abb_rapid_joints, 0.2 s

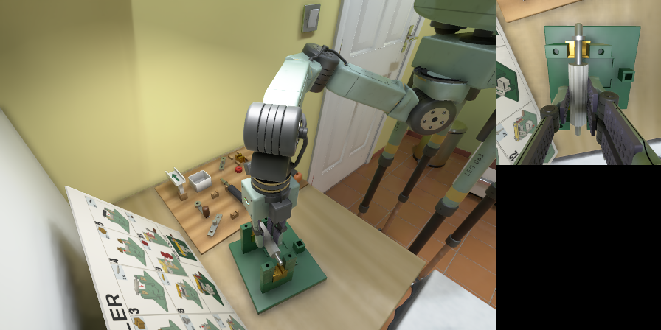R joints 21 111 -94 78 -69 91 140, 778 191 123, 0 0 -100, -99 -12 0, 21. Torso joints 588. Base. Camera 895 455 532, -22 -75 -62, -96 29 -1
MoveAbsJ [21.4,110.7,-93.5,78.4,-69.0,91.0,139.8], vmax, fine, tool0;
g_MoveTo 20.6;
Set_torso [587.9];
Set_base [0.0,0.0,0.0];

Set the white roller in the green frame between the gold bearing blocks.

MoveAbsJ [21.5,110.1,-94.0,78.9,-69.4,90.3,140.0], vmax, fine, tool0;
g_MoveTo 0.0;
Set_base [0.0,-0.1,0.0];
